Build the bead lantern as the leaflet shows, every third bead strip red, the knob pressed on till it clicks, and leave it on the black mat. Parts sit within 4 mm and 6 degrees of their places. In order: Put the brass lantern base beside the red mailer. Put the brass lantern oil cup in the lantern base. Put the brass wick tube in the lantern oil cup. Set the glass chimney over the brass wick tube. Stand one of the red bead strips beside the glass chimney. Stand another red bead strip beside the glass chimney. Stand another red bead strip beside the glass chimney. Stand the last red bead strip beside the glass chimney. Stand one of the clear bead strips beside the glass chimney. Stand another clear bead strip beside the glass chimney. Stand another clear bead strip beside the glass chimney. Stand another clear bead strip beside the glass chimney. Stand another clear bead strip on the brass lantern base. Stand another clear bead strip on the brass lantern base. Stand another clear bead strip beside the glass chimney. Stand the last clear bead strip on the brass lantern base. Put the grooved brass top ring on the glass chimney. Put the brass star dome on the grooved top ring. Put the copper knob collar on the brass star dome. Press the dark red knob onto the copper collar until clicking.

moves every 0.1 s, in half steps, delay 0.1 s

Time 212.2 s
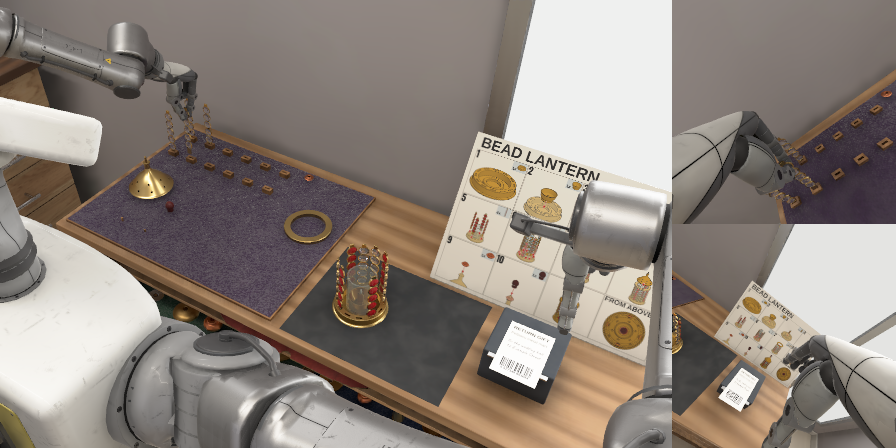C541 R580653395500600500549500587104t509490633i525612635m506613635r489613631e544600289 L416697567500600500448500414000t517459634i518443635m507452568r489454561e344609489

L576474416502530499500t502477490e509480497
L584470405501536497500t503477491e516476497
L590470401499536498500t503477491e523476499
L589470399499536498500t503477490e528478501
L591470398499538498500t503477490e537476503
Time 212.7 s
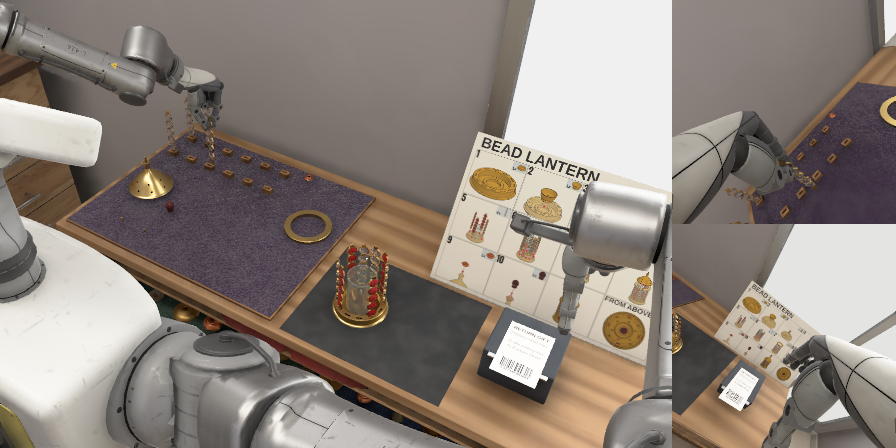C541 R580653395500600500549500587104t509490633i525612635m506613635r489613631e544601289 L435691546501600502428502430000t517459634i518443635m507452567r489453560e345605487

L591470398499538498500t503477490e543476503
L590470401499536498500t503477490e549476503
L590470401499536498500t503477490e555472501
L589470399499538498500t503477490e561472501
L587470400501538497500t503477491e566470497
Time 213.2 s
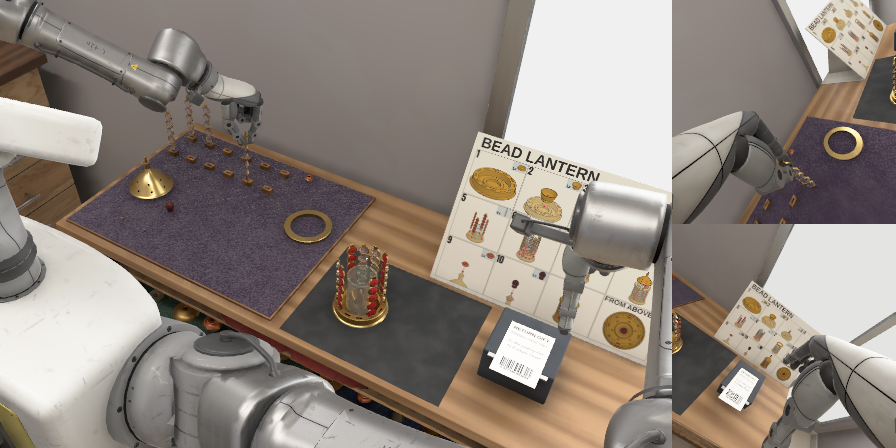C541 R580653395500600500549500587104t509490633i525612635m506613635r489613631e544600289 L459684521503600502410503457000t517459634i518443635m507452567r489453560e356598488

L588470402501536496500t503477491e571466493
L588470402499536496500t503477490e579468491
L588468402499536498500t503477490e582470488
L588468402499536498500t503477490e585474484
L587470400499536498500t503477490e587480484
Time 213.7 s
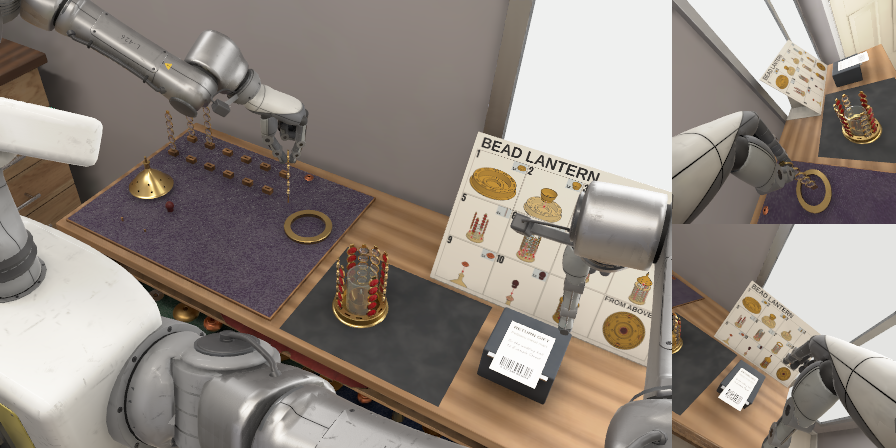C541 R580653395500600500549500587104t509490633i525612635m506613635r489613631e544600289 L482676496505600501401505488000t517459634i518443635m507452567r489453560e374590486

L587470400499536496500t503477490e584492487
L586472402499536496500t503477490e582510492
L588476402499538496500t503477491e583528496
L588482402499538498500t503477491
L589488399499536498500t503477490
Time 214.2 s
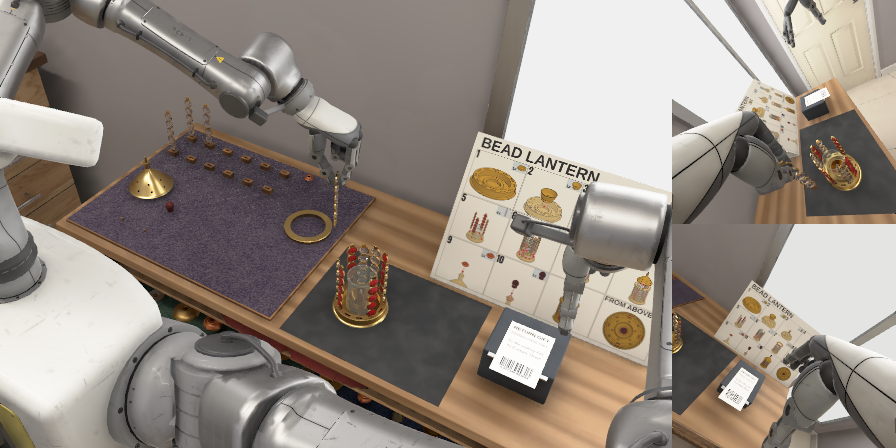C541 R580653395500600500549500587104t509490633i525612635m506613635r489613631e544600289 L505669471507600499402507520000t517459634i518443635m507452567r489453560e395589483

L583500407499534496500t503477490i504523489e594554490
L564534426499526496500t503477490
L539570453499518498500t503477490
L516594478t503477490
L503600495t503477491e530550503
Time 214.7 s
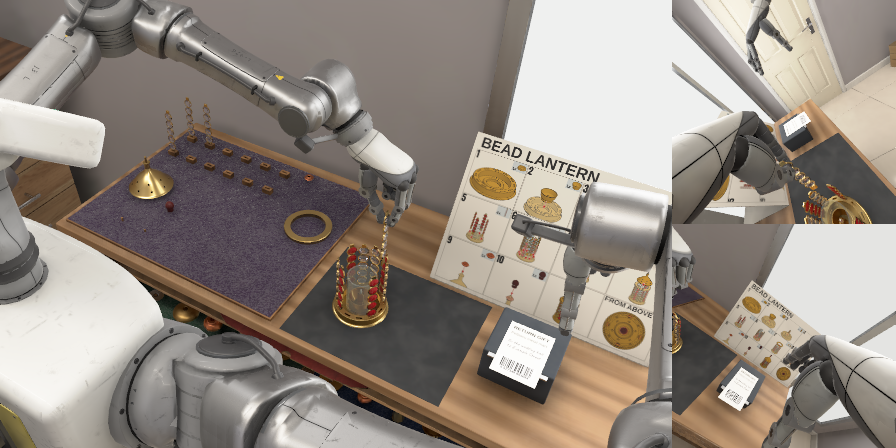C541 R580653394500600500549500587104t509490633i525612635m506613635r489613631e544600289 L524675450507600497411508545000t517459634i518443635m507452567r489453560e416602481

L496592501t503477491e523540501
L496576499t503477490e519534500
L496556499501500497500t503477490e515526499
L496538499t503477490
L496526499t503477490
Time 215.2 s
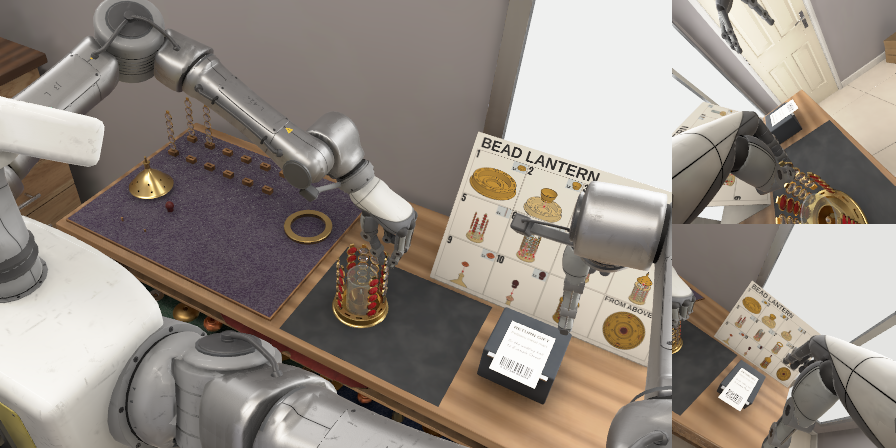C541 R580653395500600500549500587104t509490633i525612635m506613635r489613631e544600289 L525696450507600497412508546000t517459634i518443635m507452567r489453560e421611481

L496516501t503477490
Lt503477490
Lt503477490
Lt503477490
Lt503477490
Lt503477490
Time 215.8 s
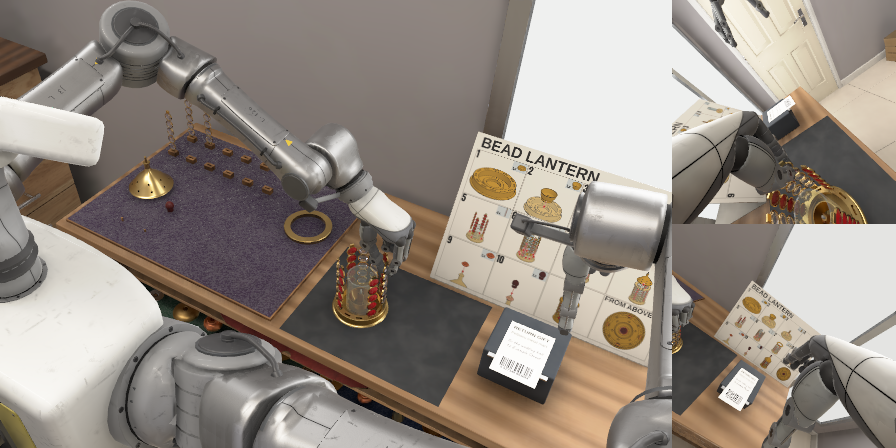C541 R580653395500600500549500587104t509490633i525612635m506613635r489613631e544600289 L525701450508600497412508546000t517459634i518443635m507452567r489453560e422613481

Lt503477490
Lt503477490
Lt502477490
Lt502477490
Lt502477490
Lt502477490
L495500497500504500500t502477490
L491500497500510500500t502477490
L491500497500510500500t502477490
L491500499500508500500t502477490
L495498497t502477490
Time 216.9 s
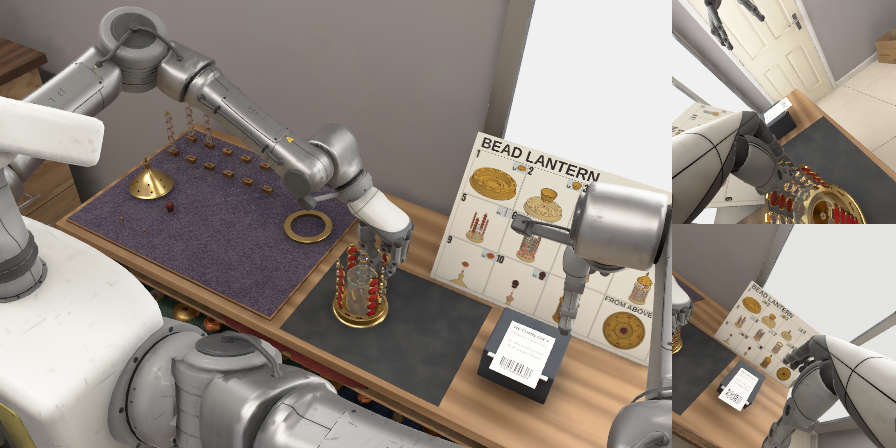C541 R580653395500600500549500587104t509490633i525612635m506613635r489613631e544600289 L524701450508600496414508550000t517459634i518443635m507452567r489453560e421617483

Lt502477490
Lt502477490
Lt502477490
Lt502477490
Lt502477490
Lt502477490
Lt502477490
Lt502477490
L496502499t502477490
L496504499t502477490
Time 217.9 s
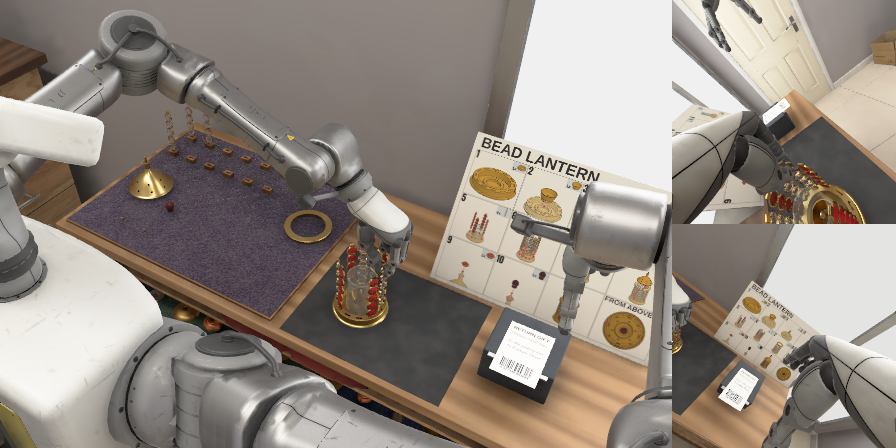C541 R580653395500600500549500587104t509490633i525612635m506613635r489613631e544600289 L524701450507600496415508552000t517459634i518443635m507452567r489453560e421618483

L497508499t502477490
L497510499t502477490
Lt502477490
Lt502477490
Lt502477490
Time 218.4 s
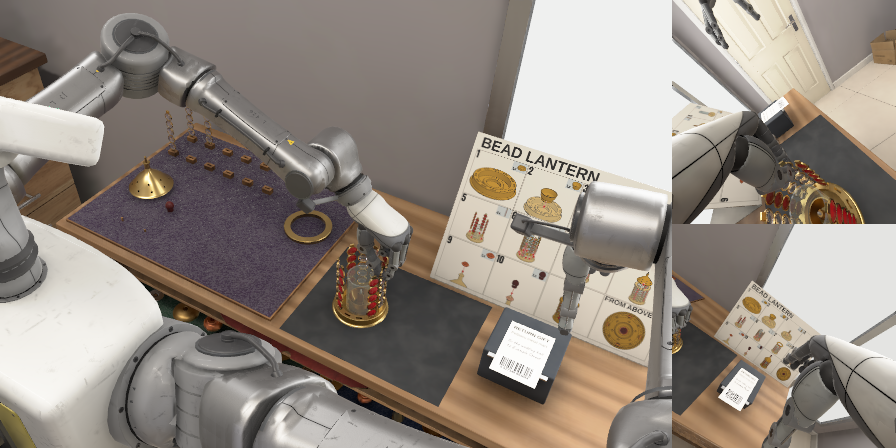C541 R580653395500600500549500587104t509490633i525612635m506613635r489613631e544600289 L524703450507600496415508552000t517459634i518443635m507452567r489453560e421619483

Lt502477490
L497500499t502477490
L497506499t502477490
L497512499t502477490
L497512499t502477490
L497508499t502477490
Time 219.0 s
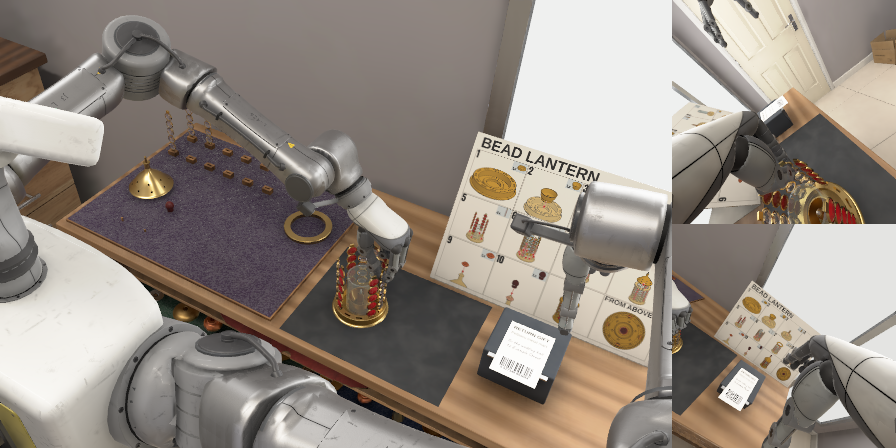C541 R580653395500600500549500587104t509490633i525612635m506613635r489613631e544600289 L524705450507600496415508552000t517459634i518443635m507452567r489453560e421620483

Lt502477490
Lt502477490
Lt502477490
Lt501477490
Lt501484494i503517493
Lt500495498i501505498
Lt500501500i500499500
hold
Li500499500
Lt500501500
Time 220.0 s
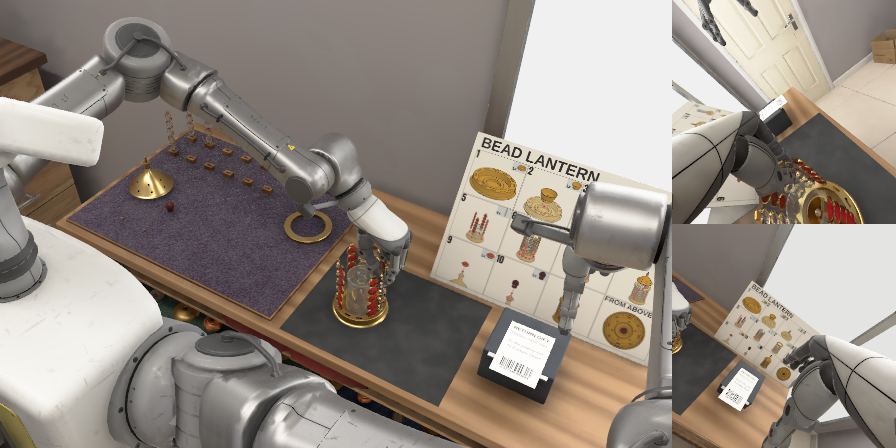C541 R580653395500600500549500587104t509490633i525612635m506613635r489613631e544600289 L524706450507600496415508552000t517461634i518441636m507452567r489453560e421621483

Lt500503500i500497500
Lt499508500i499491499m500500502r500502503
Lt499508500m500501508r500501505
Lt499504500i499494500m500500506r500501506
L496494499m500503506r500501506
L496472499m500502504r500501505
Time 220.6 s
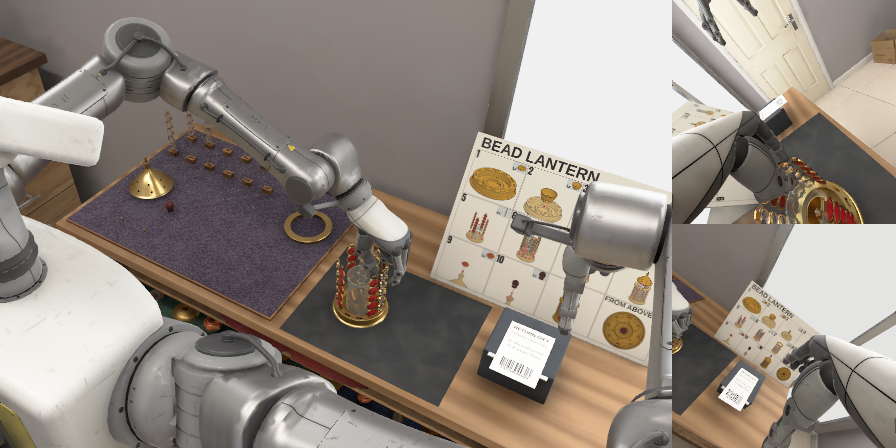C541 R580653395500600500549500587104t509490633i525612635m506613635r489613631e544600289 L524706450507600496415508552010t515468634i517432635m507452573r489454565e421621483

L494448502m500501504r500502504e491472499
L483430518500494500500
L465430541500486500500m500499502
L440452573500474500500m499499502r500500501
L422480597501466502500e428440513
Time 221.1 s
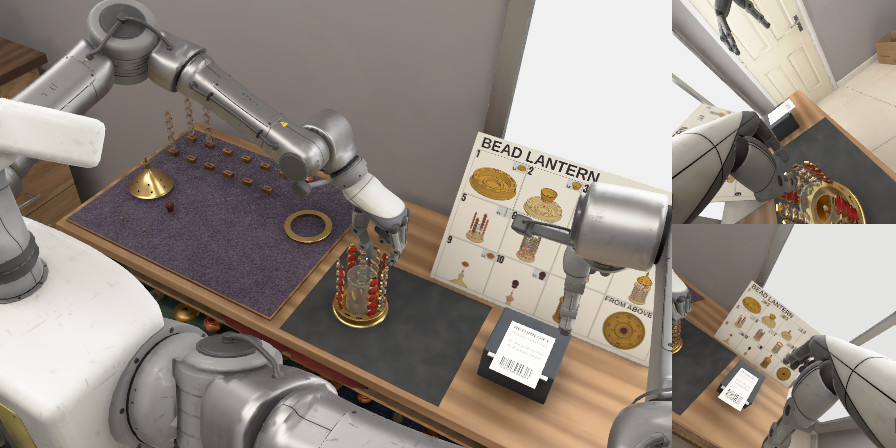C541 R580653394500600500549500587104t509490633i525612635m506613635r489613631e544600289 L521694454508600497413508548009t516468634i517431635m507454578r489457571e416612484

L415496608501462502500
L417498607501462502500
L417500605501462502500m500500501e429470509
L415498606501462504500e424484512
L413498607499464504500e420504518
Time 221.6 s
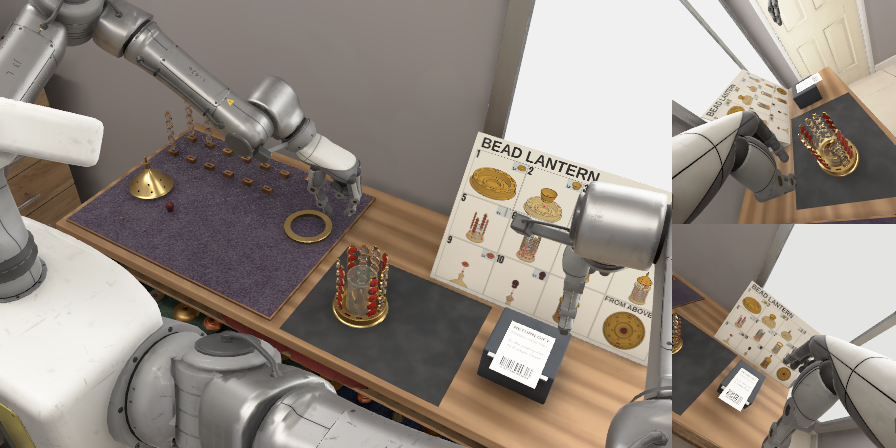C541 R580653395500600500549500587104t509490633i525612635m506613635r489613631e544600289 L501691481507600499402507518009t516468634i517431635m506453580r489457571e396599487

L415500606499464503500e420512518
L415500606501462502500e424512512
L417498605501462502500
L417498607501462502500
L415496608501462502500
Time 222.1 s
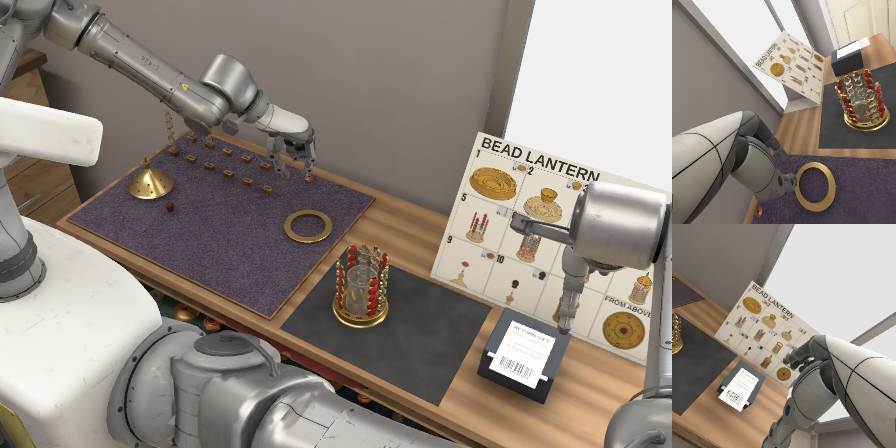C541 R580653395500600500549500587104t509490633i525612635m506613635r489613631e544600289 L480691508505600501401505485009t516468634i517431635m507453580r489457571e375600490

L416498608501462502500e456504500
L416496608501462502500e465498497
L417496607501464502500e472504499
L416496608499464503500e477506499
L416498610499462503500
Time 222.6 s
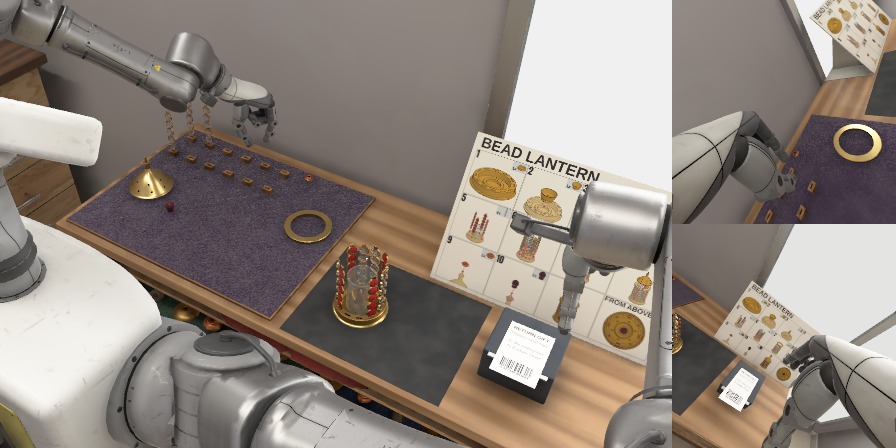C541 R580653395500600500549500587104t509490633i525612635m506613635r489613631e544600289 L459691536503600501412504453009t516468634i517431635m507453580r489457571e363602490

L417496607501462502500
L416498610501462504500
L418496609501462502500e506516506
L418496609501462502500e516520510
L422502602501464502500e519530513
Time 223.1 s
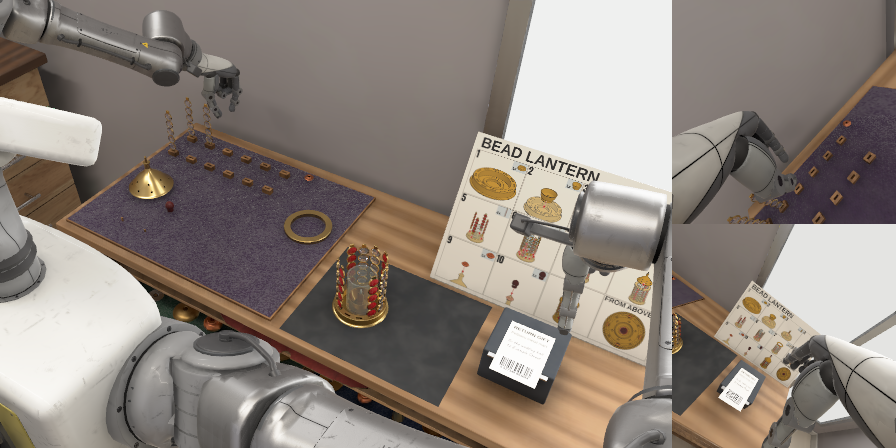C541 R580653395500600500549500587104t509490633i525612635m506613635r489613631e544600289 L438691564501600500432501427009t516468634i517431635m507453580r489457571e359605491

L435524583501470502500e522542516
L456546557501480502500e527546517
L478556530501490502500
L495550510
L501540497
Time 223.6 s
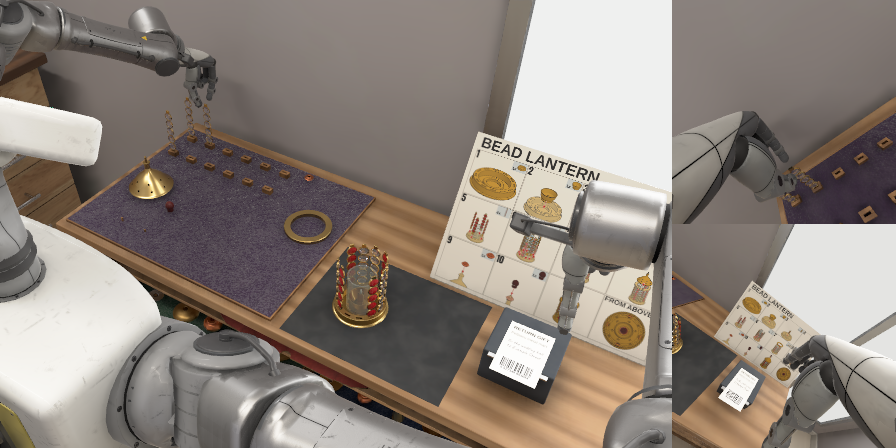C541 R580653395500600500549500587104t509490633i525612635m506613635r489613631e544600289 L423698583501600499450499414009t516468634i517431635m507453580r489457571e362614494

L501526496
L499512496502500499500
hold
hold
hold
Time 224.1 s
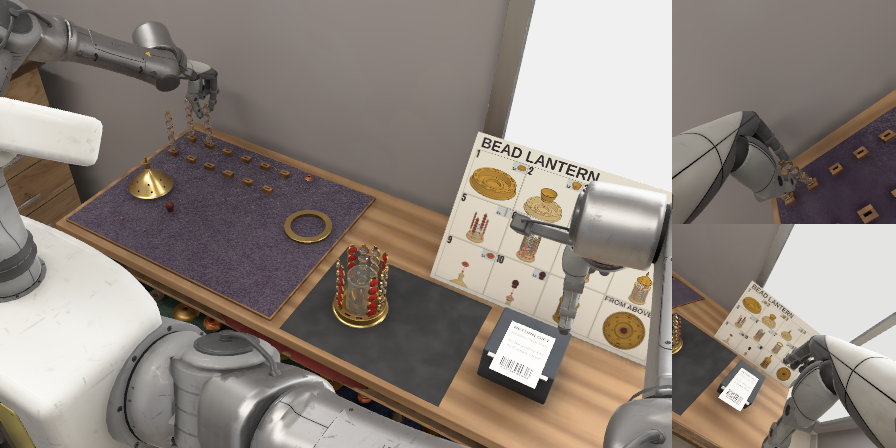C541 R580653395500600500549500587104t509490633i525612635m506613635r489613631e544600289 L424704583500600500450500413009t516468634i517431635m507453580r489457571e364617495

L499498498
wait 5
L499500496
hold
hold
Lt500501500i500499500
Lt500498500i500503500
Lt500497500i500504500
hold
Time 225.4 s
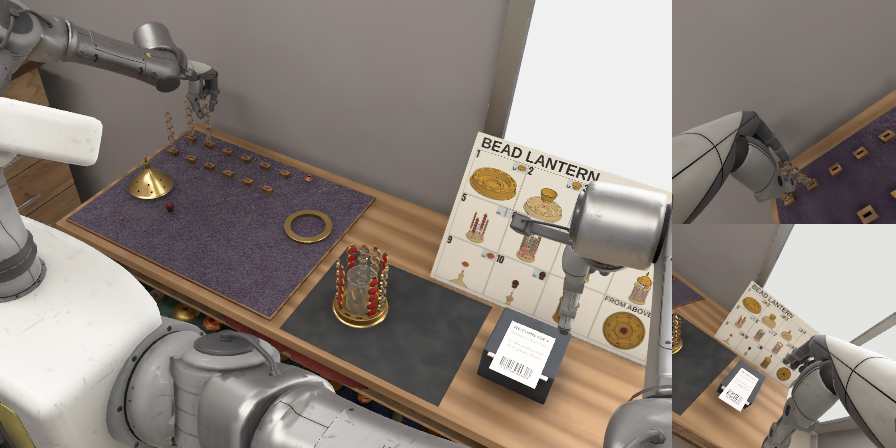C541 R580653395500600500549500587104t509490633i525612635m506613635r489613631e544600289 L424705583500600500450500413010t516468634i517431635m507453580r489457571e364617495

Lt500497500i500504500
Lt500497500i500504500
Li500504500
Lt500497500i500505500
Li500505500
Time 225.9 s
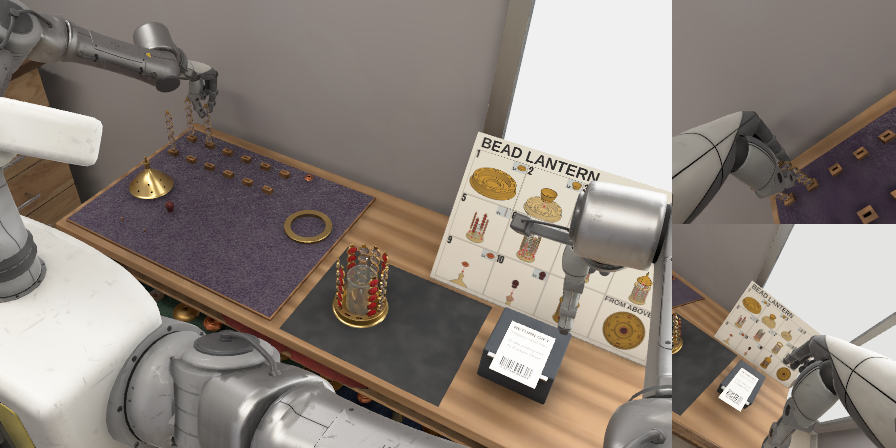C541 R580653395500600500549500587104t509490633i525612635m506613635r489613631e544600289 L424705583500600500450500413001t516463634i517438635m506453580r489457571e364617495

Lt501497501i501505500
Li501505500
Lt500495499i501506498m500500499r500500499
Lt501486494i502515493m500500497r500500497
Lt503476489i504522488m500500496
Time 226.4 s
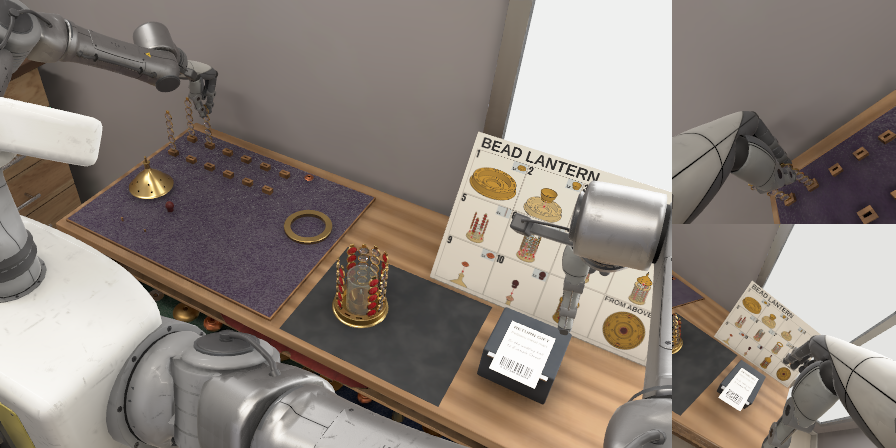C541 R580653395500600500549500587104t509490633i525612635m506613635r489613631e544600289 L424704583500600500450500413000t516462635i518443636m506453580r489457571e364617495

Lt503474489r500500497
L497490497t503474490i505523489m500500497r500500497
L497476497t502476490i504524489m500500497r500500497
L499464498t503476490m500500497r500500497
L499462496t503476490i505525488m500500497r500499497
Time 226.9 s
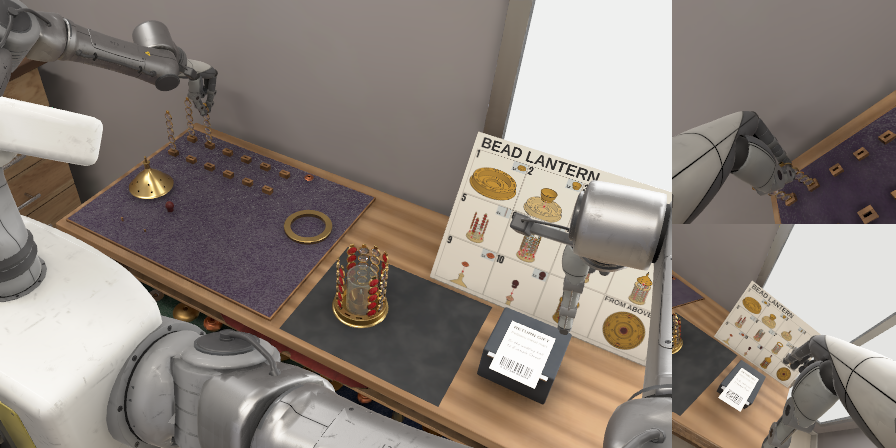C541 R580653395500600500549500587104t509490633i525612635m506613635r489613631e544600289 L424703583500600500450500413000t517459634i518443635m506453575r489456566e363616495

L497472497t502476490m500500497r500499497
L497486499t502476490m500500497r500499497
Lt503476490m501500497e510498499
Lt503476490m500499497r500499498
Lt503476490m500499498
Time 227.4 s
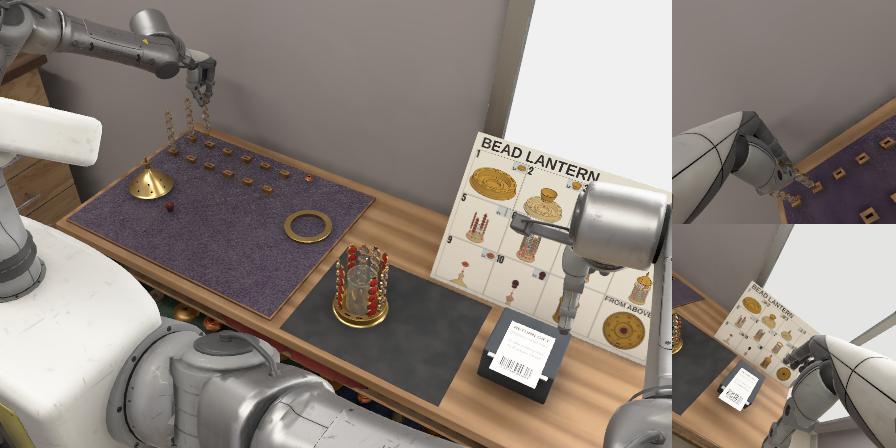C541 R580653395500600500549500587104t509490633i525612635m506613635r489613631e544600289 L424698583500600500450500413000t517459634i518444635m507453570r489455562e362614494

Lt503476490r500498499
L505494484500504500500t503476490m500499499
L518490465500512500500t503476490
L539484439502522499500t503476490
L556478414502532499500t503476490
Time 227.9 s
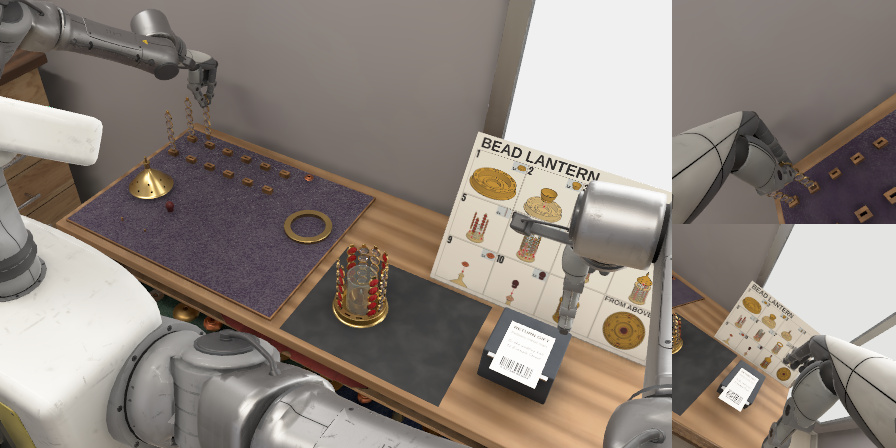C541 R580653395500600500549500587104t509490633i525612635m506613635r489613631e544600289 L426697580500600500447500415000t517459634i518444635m507451568r489453560e362612493

L567472396499538498500t503476490e487466487
L572472388499542498500t503476490e494466487
L574472385499544498500t503476490e499470490
L573472383499544498500t503476490e504476492
L574472385499544498500t503476490e510478492
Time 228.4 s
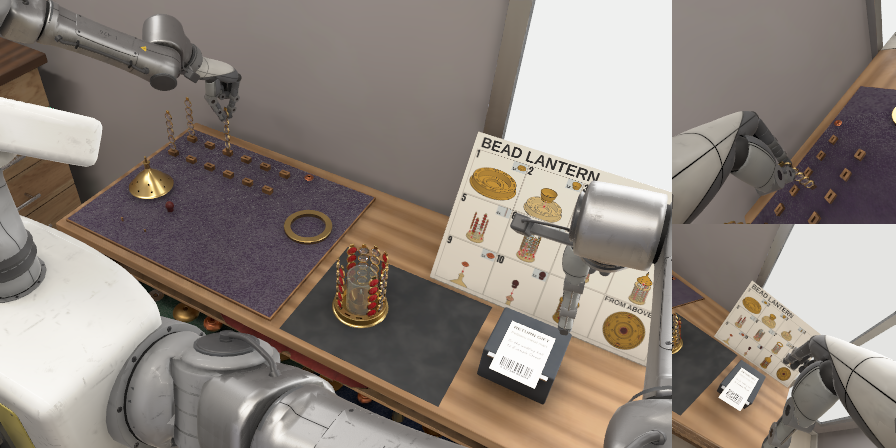C541 R580653395500600500549500587104t509490633i525612635m506613635r489613631e544600289 L443691555501600502423502437000t517459634i518444635m507451568r489453560e358603490

L574472385499544498500t503476490e517482494
L576472385499542498500t503476490e522484497
L575472383497542499500t503476490e529486499
L574472385497542499500t503476490e536490501
L574472385497544499500t503476490e539496502
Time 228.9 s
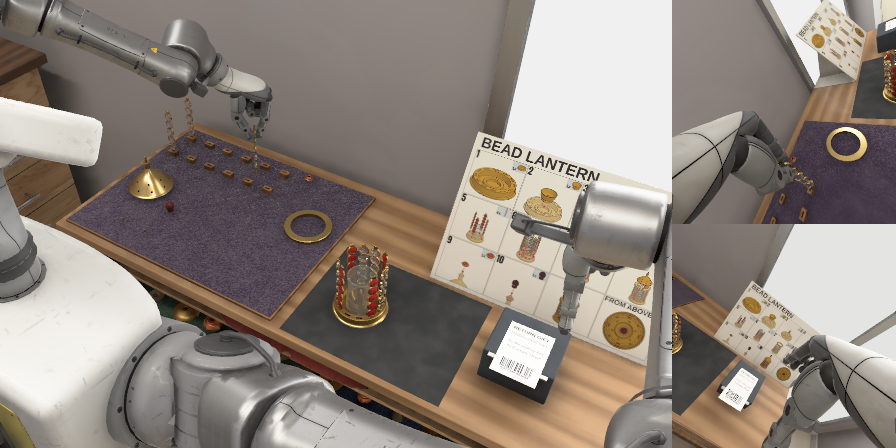C541 R580653395500600500549500587104t509490633i525612635m506613635r489613631e544600289 L462684527503600502405503469000t517459634i518444635m507451568r489453560e362597488

L574472385499544498500t503476490e544502505
L574472385499544496500t503476490e548506505
L574470385499544496500t503476490e554508505
L574470385497544499500t503476490e563514507
L576470385497544499500t503476490e570520507
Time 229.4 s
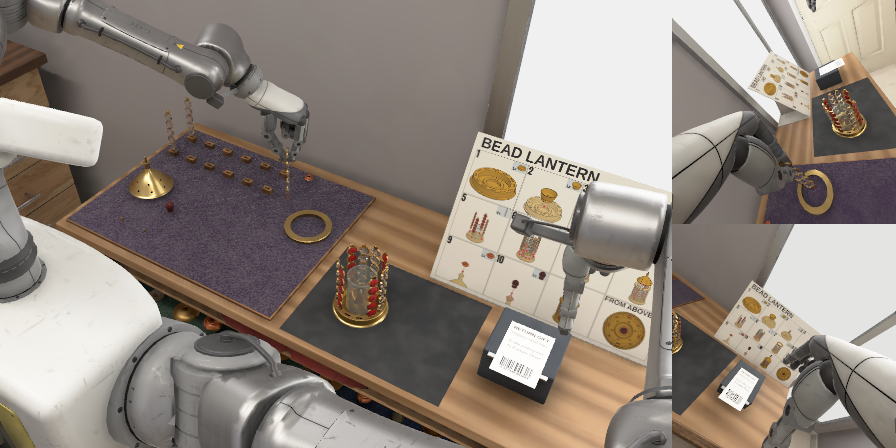C541 R580653395500600500549500587104t509490633i525612635m506613635r489613631e544600289 L481677498505600501400504507000t517459634i518444635m507451568r489453560e373596489

L576472385497542499500t503476490e575524505
L574472387497542499500t503476490e580526501
L573470390497542497500t503476490e587526495
L559498409497536497500t503476490
L535542440499522498500t503476490
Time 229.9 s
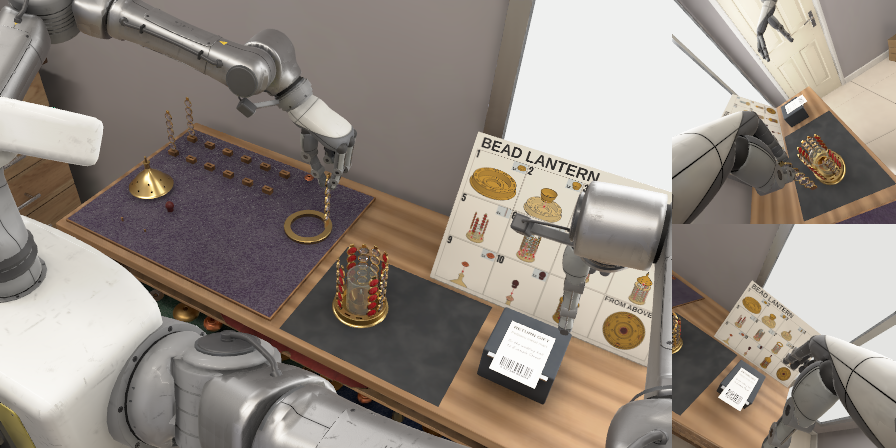C541 R580653395500600500549500587104t509490633i525612635m506613635r489613631e544600289 L501670470505600498410505543000t517459634i518444635m507451568r489453560e392600488

L513580475499510498500t503476490
L500598494t503476490e527552510
L496596499t503476490e521544508
L496582499t503476490e520536504
L497564497t503476490
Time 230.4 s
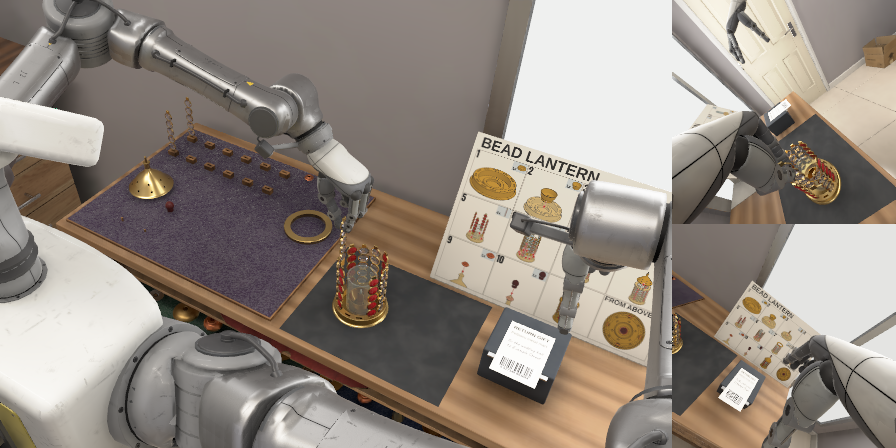C541 R580653395500600500549500587104t509490633i525612635m506613635r489613631e544600289 L506688462505600497415506553000t517459634i518444635m507451568r489453560e401610490

L497546499t503476490
L497530499t503476490
L496520499t503476490
L496512499t503476490
Lt503476490
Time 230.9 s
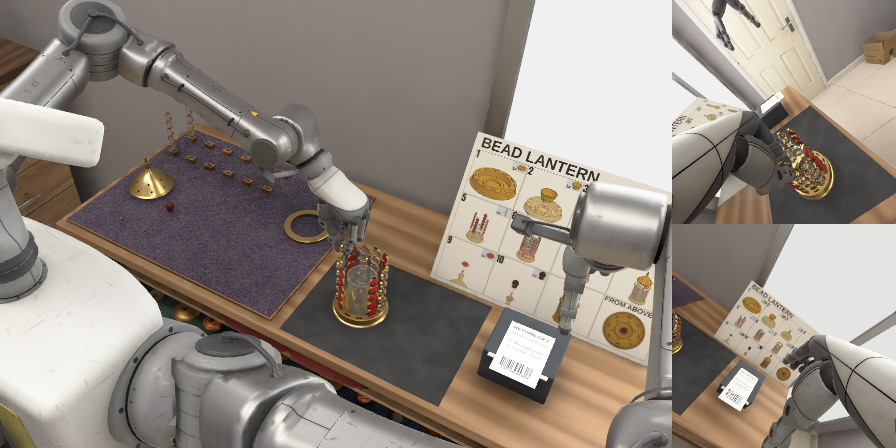C541 R580653395500600500549500587104t509490633i525612635m506613635r489613631e544600289 L506700462505600497415506553000t517459634i518444635m507451568r489453560e404616490

Lt503476490
Lt503476490
Lt503476490
Lt503476490
Lt503476490
Lt503476490
Lt503476490
Lt503476490
L497498499t503476490
Lt503476490
L497500499t503476490
L498502501t503476490
L498504501t503476490
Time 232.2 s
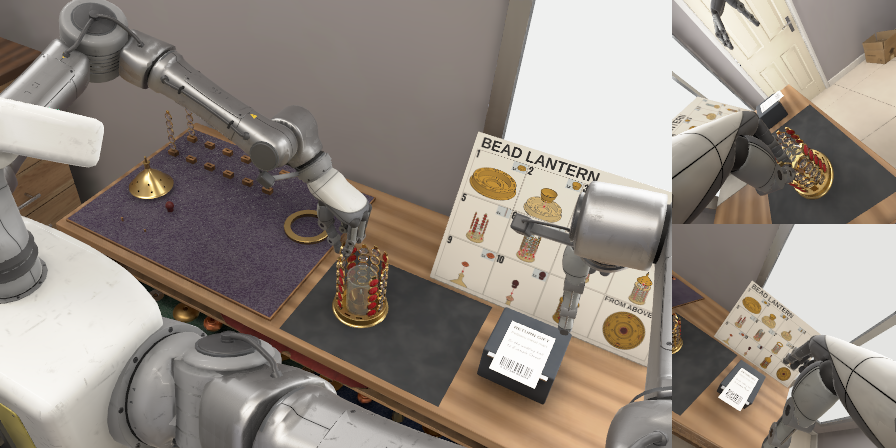C541 R580653395500600500549500587104t509490633i525612635m506613635r489613631e544600289 L506701462506600497415507553000t517459634i518444635m507451568r489453560e404617490

L497506499t503476490
L497508499t503476490
L496506499t503476490
L496502499t503476490
Lt503476490
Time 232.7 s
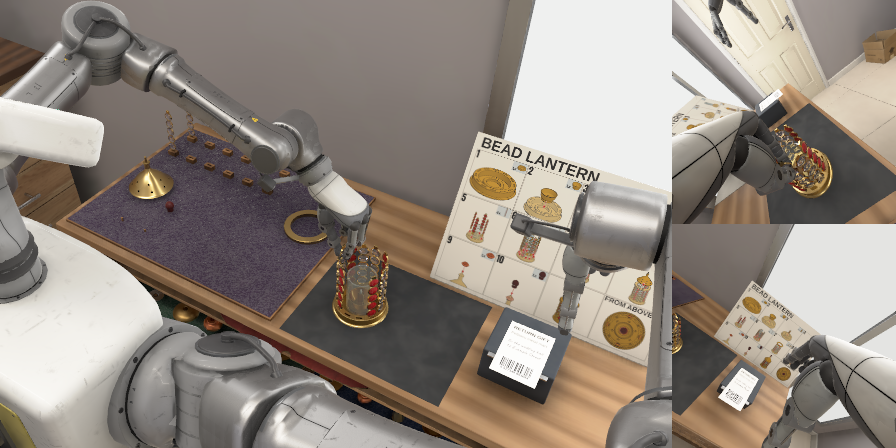C541 R580653395500600500549500587104t509490633i525612635m506613635r489613631e544600289 L506703462506600497415506553000t517459634i518444635m507451568r489453560e404618490

Lt503476490
Lt503476490
L497502499t503476490
L497510499t503476490
L497514499t503476490
L497510499t503476490
L497506499t503476490
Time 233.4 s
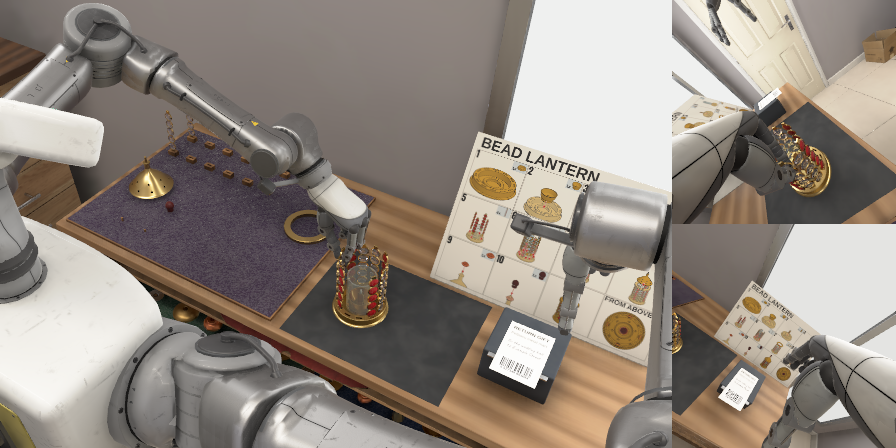C541 R580653395500600500549500587104t509490633i525612635m506613635r489613631e544600289 L506705462506600497415506553000t517459634i518444635m507451568r489453560e404619491

Lt503476490
Lt503476490
Lt503476490
L497498499t502477491i504524489
Lt501489497i502512496
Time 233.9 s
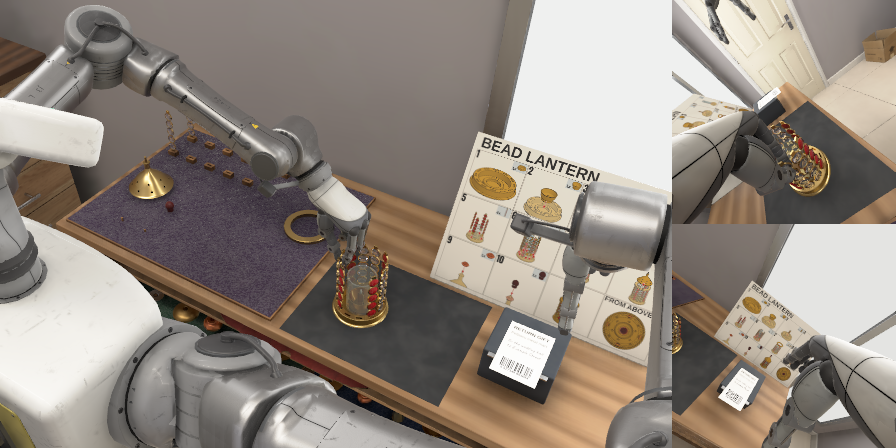C541 R580653395500600500549500587104t509490633i525612635m506613635r489613631e544600289 L506706462506600497415507553000t517459634i518444635m507451568r489453560e404620491

Lt500501500i499500500
Li499500500
Li500499499
Lt500500499
Lt500501499i500498499
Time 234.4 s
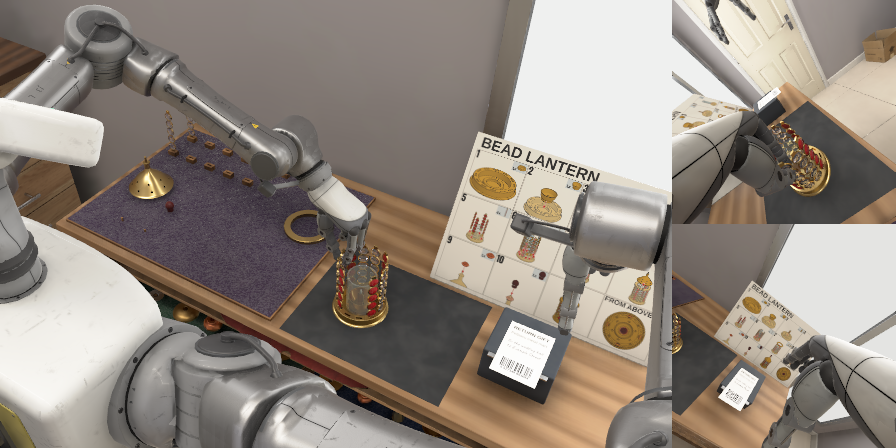C541 R580653395500600500549500587104t509490633i525612635m506613635r489613631e544600289 L506706462506600497415506553000t517462634i518442636m507451568r489453560e404620491

Lt499505500i499494500m500500501r500501501
Lt498509501i498488500m500501505r500502505
Lt499506500i499491500m500501504r500503507
Lt499502500m500501507r500503507
Lt500499500m500499505r500501506
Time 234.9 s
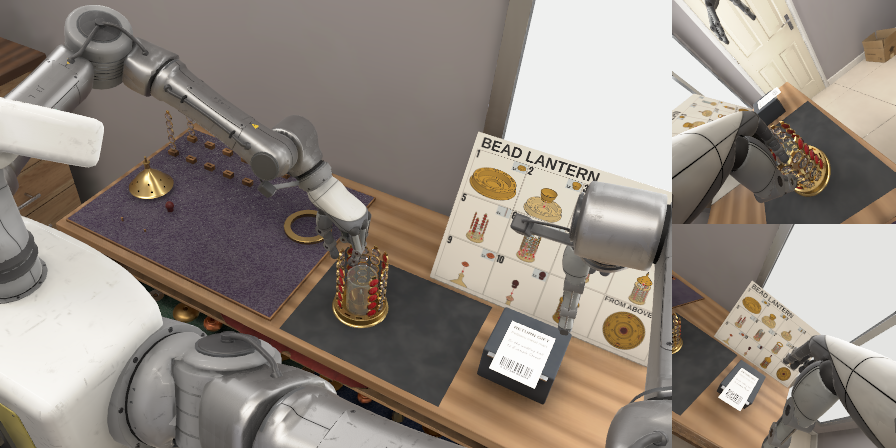C541 R580653395500600500549500587104t509490633i525612635m506613635r489613631e544600289 L506706462506600497415506553011t515469634i517431635m507452572r489456566e404620491

hold
L497484499t500499500m500500502
L497462499t500499500m500500502r500500501e497480497
L486438509500496500500e482460497
L471426526501488502500m500500502
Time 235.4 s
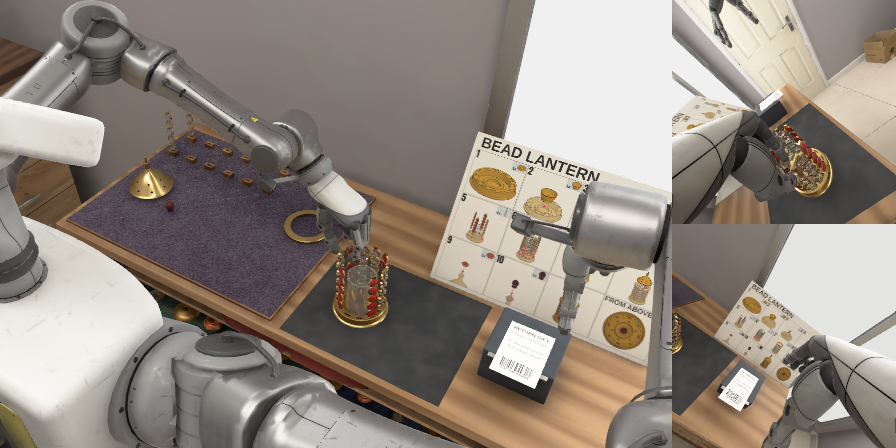C541 R580653395500600500549500587104t509490633i525612635m506613635r489613631e544600289 L506701462506600497415507553010t516468634i517431635m507452577r489456571e404618490

L446440554501478502500
L423468580501468502500
L409492595500460500500m500501501e417456502
L404498599500458500500e420452495
L406498598501458502500m500501501e424458492
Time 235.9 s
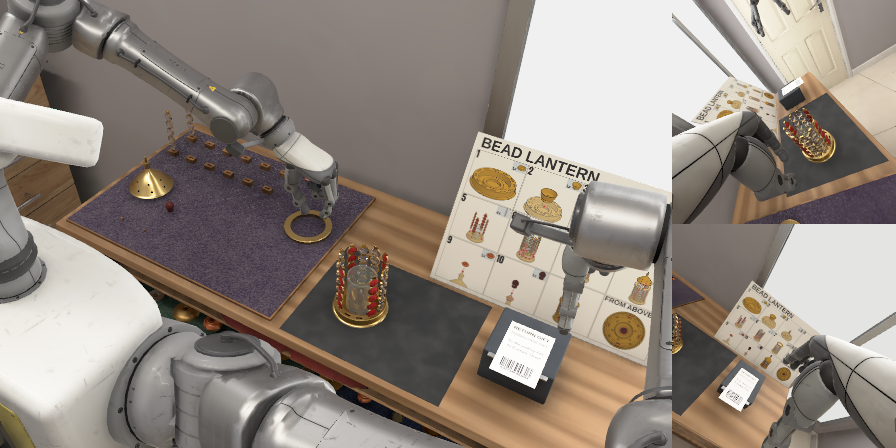C541 R580653395500600500549500587104t509490633i525612635m506613635r489613631e544600289 L490692480506600498405506529010t516467634i517431635m507453579r489457571e387604491

L406498598501460504500e428470492
L406498598501460502500e426482493
L404498599501458502500e422494494
L404498599501458502500
L406498598501460502500
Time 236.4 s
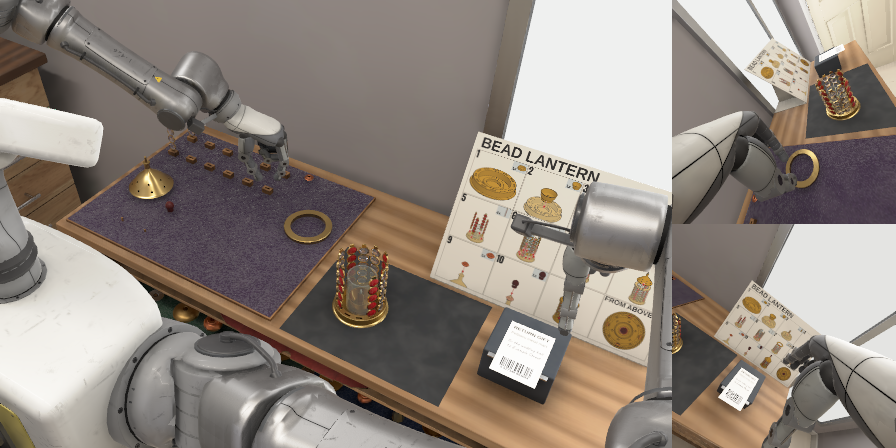C541 R580653395500600500549500587104t509490633i525612635m506613635r489613631e544600289 L466691506504600500400504493009t516467634i517431635m507453580r489457571e366597489

L405498601501460502500
L406498598501458502500e444508491
L407496600501458502500e453504490
L409496600501460502500
L407498600499460503500
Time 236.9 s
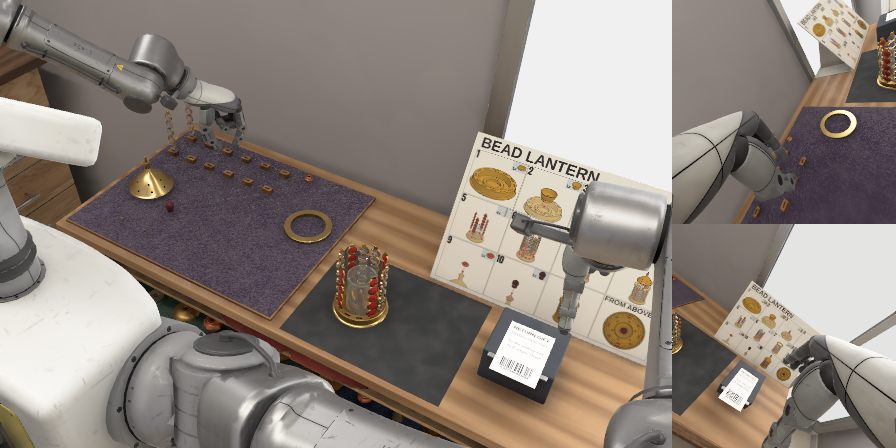C541 R580653395500600500549500587104t509490633i525612635m506613635r489613631e544600289 L443691531503600501409503458009t516467634i517431635m507453580r489457571e349600487

L405498601499458503500
L407496600501458502500e468526498
L407496600501458502500
L406498598501460502500
L407496600501458502500
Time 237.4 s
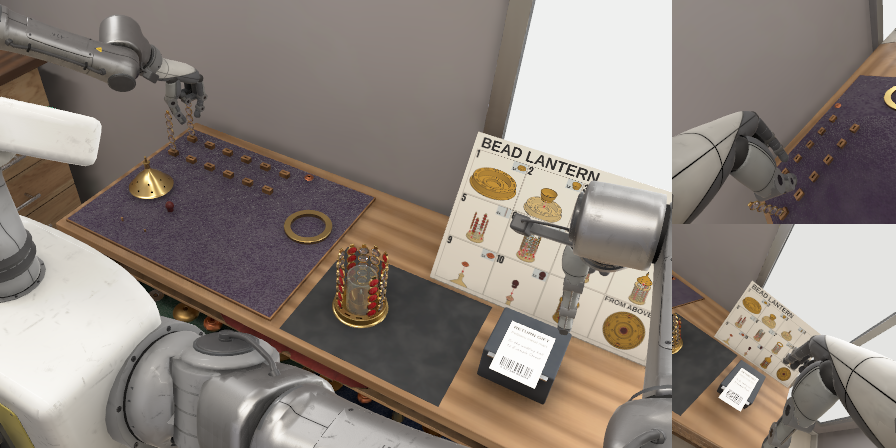C541 R580653395500600500549500587104t509490633i525612635m506613635r489613631e544600289 L419691557502600500430501428009t516467634i517431635m507453580r489457571e339604485

L419512588501464502500e515518512
L440536566501472502500
L463552540501484504500
L485554518
L499544503
